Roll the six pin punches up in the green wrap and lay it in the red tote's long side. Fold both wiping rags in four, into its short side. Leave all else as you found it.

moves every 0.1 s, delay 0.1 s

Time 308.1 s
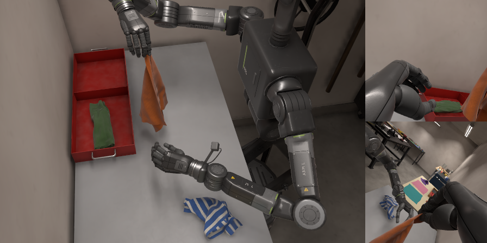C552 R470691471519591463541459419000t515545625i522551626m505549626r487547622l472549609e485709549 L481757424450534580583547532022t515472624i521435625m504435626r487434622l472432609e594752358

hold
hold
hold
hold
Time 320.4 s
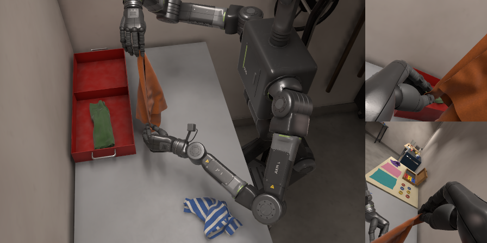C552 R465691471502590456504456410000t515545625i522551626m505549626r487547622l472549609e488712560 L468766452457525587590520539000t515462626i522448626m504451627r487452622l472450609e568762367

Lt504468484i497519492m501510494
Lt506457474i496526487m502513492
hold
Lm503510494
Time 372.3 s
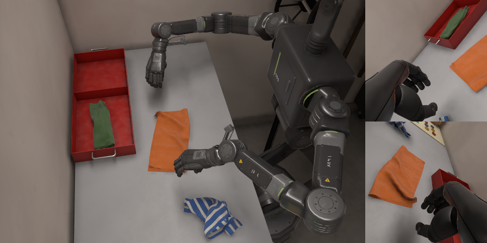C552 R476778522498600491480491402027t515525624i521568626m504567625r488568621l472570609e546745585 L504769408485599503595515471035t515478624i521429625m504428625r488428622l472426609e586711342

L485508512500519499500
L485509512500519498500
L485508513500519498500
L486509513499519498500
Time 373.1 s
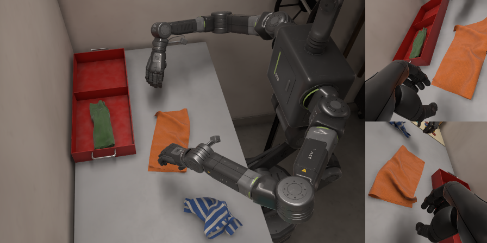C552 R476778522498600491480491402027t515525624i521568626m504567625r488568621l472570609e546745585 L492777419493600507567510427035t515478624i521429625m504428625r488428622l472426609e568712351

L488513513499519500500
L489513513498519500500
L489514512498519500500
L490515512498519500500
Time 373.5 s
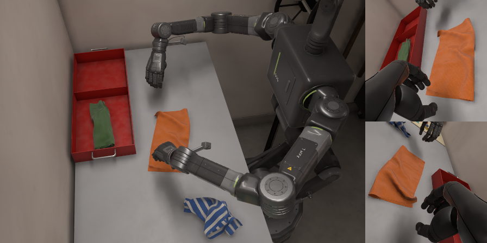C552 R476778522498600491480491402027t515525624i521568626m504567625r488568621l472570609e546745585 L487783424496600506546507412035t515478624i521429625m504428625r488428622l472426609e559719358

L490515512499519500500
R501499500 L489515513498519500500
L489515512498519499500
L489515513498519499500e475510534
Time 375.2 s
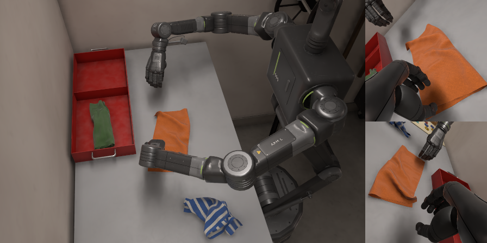C552 R476778522498600491480491402027t515525624i521568626m504567625r488568621l472570609e546745585 L478796434500600503494503400035t515478624i521429625m504428625r488428622l472426609e542730382

R503499499 L503499499 B502500500
R505499499 L505499499 B504499500
R507499499 L507499499 B506499500
R509499499 L509499499 B508498500
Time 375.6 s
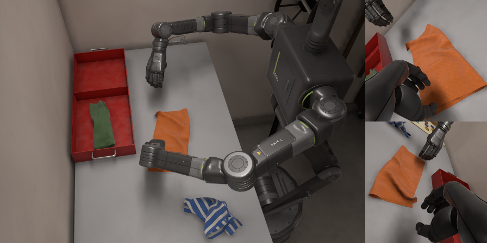C552 R476778522498600491480491402027t515525624i521568626m504567625r488568621l472570609e546745586 L478796434500600503494503400035t515478624i521429625m504428625r488428622l472426609e542730380

R511498499e506496507 L511499499 B510498500
R512498499 L513499498 B511497500
R514499499 L514499498 B512497499
R516499498 L516499498 B514497499
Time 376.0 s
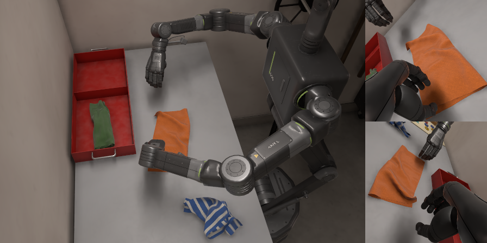C552 R476778522498600491480491402027t515525624i521568626m504567625r488568621l472570609e544744589 L478796434500600502494502400035t515478624i521429625m504428625r488428622l472426609e540729376

R516499499 L516499499 B515497500
R517499498 L517499498 B516497500
R518499498 L518499498 B516496500
R518499498 L518499498e509495487 B516496499
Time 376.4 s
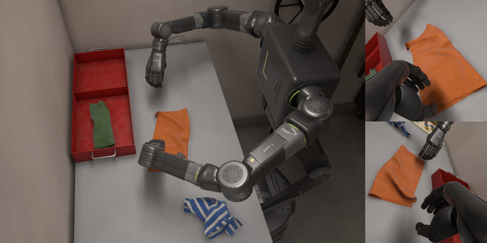C552 R476778522498600491480491402027t515525624i521568626m504567625r488568621l472570609e542743593 L478796434500600502494502400035t515478624i521429625m504428625r488428622l472426609e537729371

R518499499 L519499498 B516496500
R517498499 L518498499 B516497500
R517498498 L517499498 B516497500
R516499497 L516499498 B515497499
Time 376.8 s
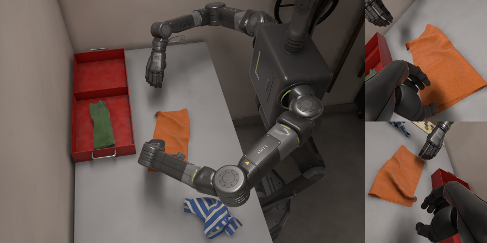C552 R476778522498600491480491402027t515525624i521568626m504567625r488568621l472570609e539742597 L478796434500600502494502400035t515478624i521429625m504428625r488428622l472426609e534727367

R515499498 L514500498 B513497499
R513499499 L514499499 B512497500
R513499499 L513499500 B511498500
R510499499 L510499499 B509498500
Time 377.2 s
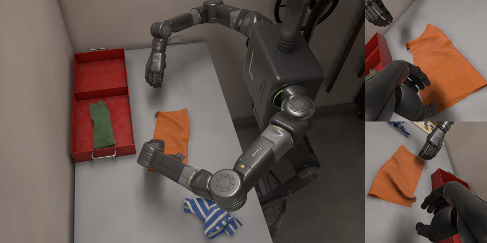C552 R476778522498600491480491403027t515525624i521568626m504567625r488568621l472570609e537740600 L477796434500600502494502400035t515478624i521429625m504428625r488428622l472426609e531727364

R508499499 L508500498 B507498500
R506498499 L507499499 B505499500
R504499499 B503500500
R503498499
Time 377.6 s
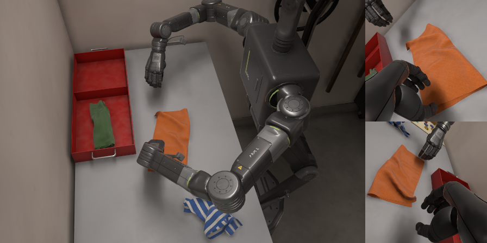C552 R475778522498600491480491403027t515525624i521568626m504567625r488568621l472570609e536739601 L477796434500600502494502400035t515478624i521429625m504428625r488428622l472426609e530727363

hold
hold
hold
hold
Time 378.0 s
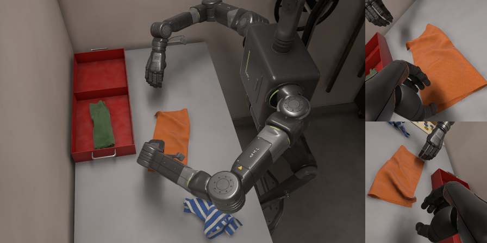C552 R476778522498600491480491403027t515525624i521568626m504567625r488568621l472570609e536739601 L477796434500600503494503400035t515478624i521429625m504428625r488428622l472426609e530727363

L503506500501500500500
L506512500502500500500
L507515500
L505513500502499500500
L503511500
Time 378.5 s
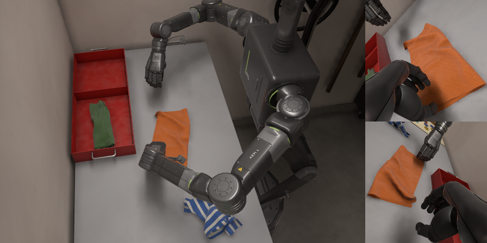C552 R476778522498600491480491403027t515525624i521568626m504567625r488568621l472570609e536739601 L479801434500600504494504400035t515478624i521429625m504428625r488428622l472426609e531730363

L501509500
L500508500
L501508500
L501505500
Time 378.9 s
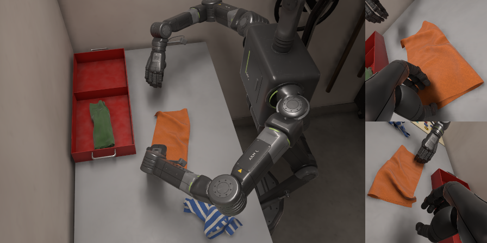C552 R476778522498600491480491403027t515525624i521568626m504567625r488568621l472570609e536739601 L479805435501600505495505400035t515478624i521429625m504428625r488428622l472426609e531733363

hold
hold
hold
L501502500t499495500i500503500m500505500r500506500l500505500
L502502501
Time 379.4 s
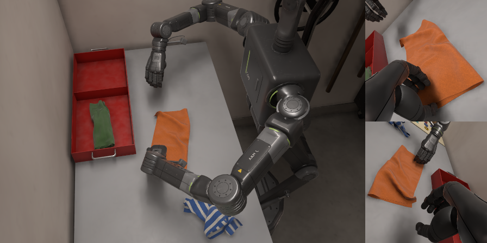C552 R476778522498600491480491403027t515525624i521568626m504567625r488568621l472570609e536739601 L479805435500600505495505400035t516479624i521429625m504428625r488428622l472426609e531733363

L502502502i500504500m500505500r500506500l500505500
L502502503t500496500i500503500m500505500r500506500l500505500
L501502503i500503500m500505500r500506500l500505500
L501502503t501497500i500503500m500505500r500506500l500505500
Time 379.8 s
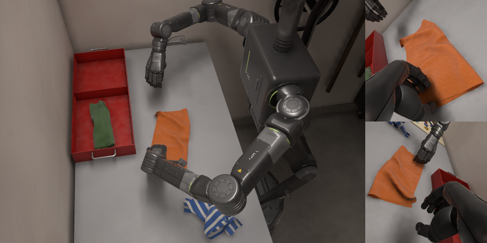C552 R476778522498600491480491403027t515525624i521568626m504567625r488568621l472570609e536739601 L479805435500600505495505400026t514475624i521433625m504435625r487436622l472433609e531733364

L502502503t501496500i500503500m500505500r500506500l500506500
L502502503i500503500m500505500r500506500l500506500
L502502503t501496500i500503500m500505500r500506500l500506500
L502502503t501495500i500503500m500505500r500506500l500506500
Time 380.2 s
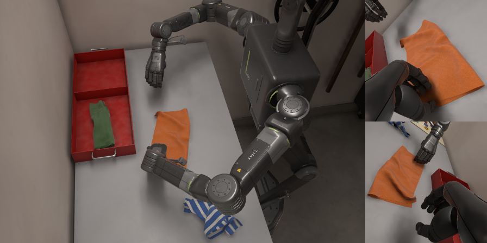C552 R476778522498600491480491403027t515525624i521568626m504567625r488568621l472570609e536739601 L479805437500600505495505400018t514472624i521437625m504441625r487444622l472440609e531733364

L502502503i500504500m500505500r500506500l501506500
L502502503t500495500m500505500r500506499l501506500
L502502503t500495500i500504500m500506500l500506500
Lt500494500i500504501m500506500l500505500
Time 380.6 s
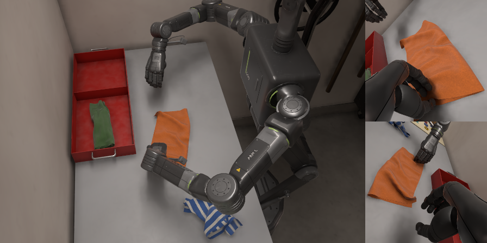C552 R476778522498600491480491403027t515525624i521568626m504567625r488568621l472570609e536739601 L479805438500600505495505400011t515469625i521441625m504446626r487451622l473447610e530733365

Lt501493499i500504500m500506499r500501500
Lt501497499i500505500
Li500506499m501502499
Li500505500
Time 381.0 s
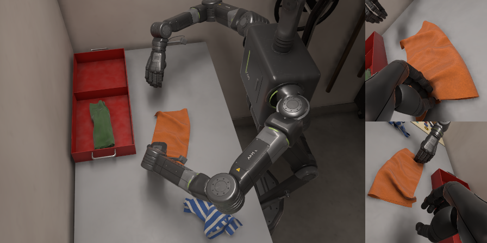C552 R476778522498600491480491403027t515525624i521568626m504567625r488568621l472570609e536739601 L479805438500600505495505400004t516467625i521446626m503451626r487453621l472451610e530733365

Li500505500
L502502499t499499500i500505499
Lt500491498i500505498m500503499
Lt502475491i499511495m500507497
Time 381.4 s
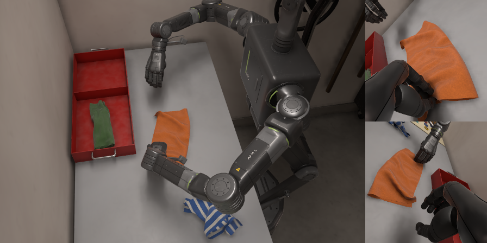C552 R476778522498600491480491403027t515525624i521568626m504567625r488568621l472570609e536739601 L479805438500600505495505400001t516467624i521452625m504451625r487453621l472451610e530733365

Lt504461481i498517491m501511494
Lt505459478i497520489m501512493
Lt505465480
Lt506471483i497520489m502509495
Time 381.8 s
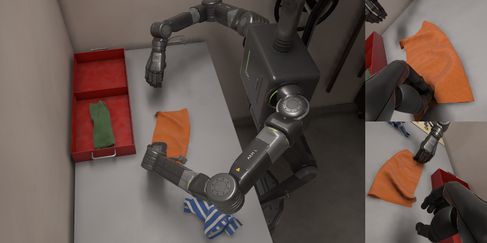C552 R476778522498600491480491403027t515525624i521568626m504567625r488568621l472570609e536739601 L479806438500600505495505400000t514453621i521453624m504455624r487453621l472451610e530733365

hold
hold
L501497501
L501493502499500500500e497492500
L501489504
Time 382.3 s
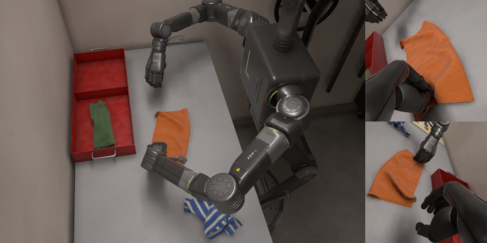C552 R476778522498600491480491403027t515525624i521568626m504567625r488568621l472570609e536739601 L479805439501600505495505400000t514453621i522453625m504455624r487453621l472451610e530732365

L501488504
L502488503t507471482
L502488503
L501488503499500501500
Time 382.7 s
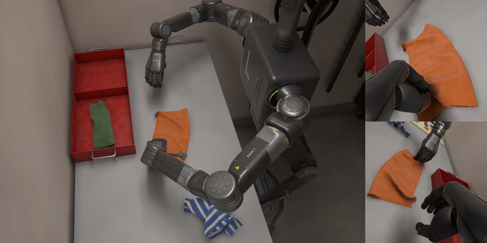C552 R476778522498600491480491403027t515525624i521568626m504567625r488568621l472570609e536739601 L480801440500600504495504400000t513453621i522453625m504455624r487453621l472451610e529730365

L500489503
L501493502
hold
hold
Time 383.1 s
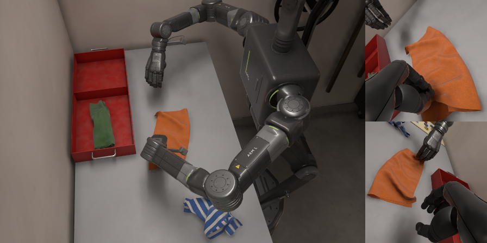C552 R476778522498600491480491403027t515525624i521568626m504567625r488568621l472570609e536739601 L480798441500600504495504400000t513453621i522453625m504455624r487453621l472451610e529728365

hold
L502502496t506475486i497518491m501507496r500498500l499498500
L503504494t504493496i499501499m500494500r500491501l497490501
L504505492t501516503i500484502m499481501r499482501l498481501
L504505493t500524503i500485499m499480501r499478501l500480500
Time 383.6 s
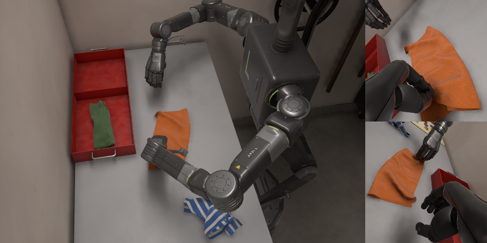C552 R476778522498600491480491403027t515525624i521568626m504567625r488568621l472570609e536739601 L480799440500600504495504400000t515453621i522448626m506452624r487448622l470446610e530729364

L504506493t501526504i501483500m499480501r500485500l502488499
L504505493t500514501i499489499r501493499l501493499
L503503495500499500500t500504501i499494500r501498499l501496499
hold
